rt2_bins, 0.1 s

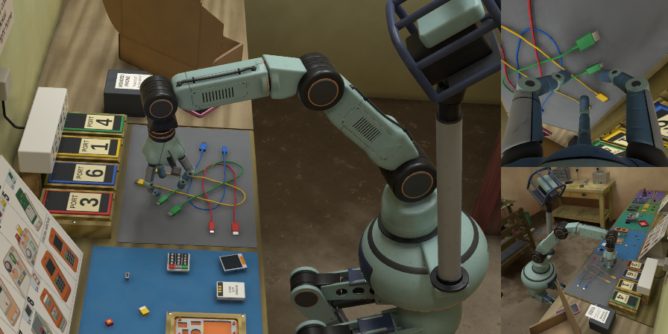R 573 70 48, -9 -10 -99, 98 -17 -7, 49, tips 0 -32 146, 28 16 147, -28 16 147. Base. Camera 556 1529 1227, -9 -79 -61, -99 5 9

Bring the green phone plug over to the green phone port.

0 128 128 128 128 128 128 167 128 128 128 128 128 128 128 128 128 128 128 128
